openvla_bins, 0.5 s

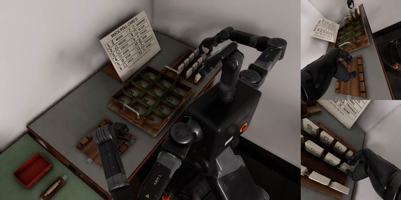R 370 -317 1669, 0 64 77, -80 -47 38, 21, tips 16 30 123, 23 65 125, 7 65 124, -10 40 65, -21 39 59. L -129 183 1126, -1 64 77, -28 74 -61, 30, tips 15 -25 124, 24 -70 125, 7 -69 125, -10 -41 66, -22 -39 60. Base. Camera 1150, 1 -64 -77

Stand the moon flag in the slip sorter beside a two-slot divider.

128 133 134 128 128 128 56 128 127 129 128 128 129 128 127 129 128 128 128 128 128 129 128 128 128 128 128 128 80 128 128 128 128 128 128 128 128 128 128 128 128 128 128 128 128 128 128
